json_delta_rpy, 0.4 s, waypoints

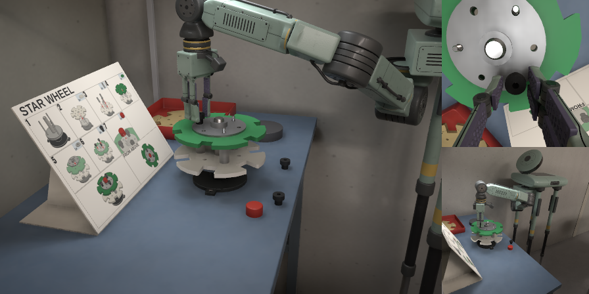R 705 239 1040, 0 1 -100, 49 87 1, 33. Base. Camera 356 1204 1380, 27 -88 -39, -96 -29 -1

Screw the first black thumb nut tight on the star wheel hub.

{"arm": {"position": {"x": 0.2, "y": 0.5, "z": 0.3}, "rotation": {"roll": -0.3, "pitch": -0.1, "yaw": 55.1}}, "base": {"forward": 0.1, "left": 0.0, "turn_left": 0.0}}
